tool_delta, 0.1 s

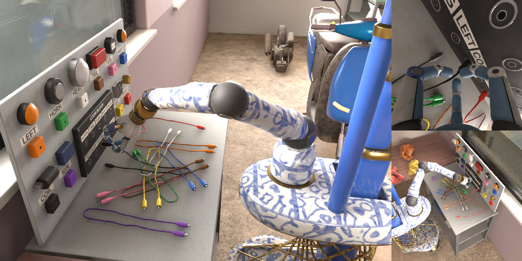R -294 672 1024, -64 77 8, -25 -31 92, 15, tips 0 -16 133, 13 7 132, -14 8 133. Base. Camera 742, 0 51 86, 100 -1 0

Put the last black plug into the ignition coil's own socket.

R500500500500500500501t500500500i500500500m500500500 B500500500
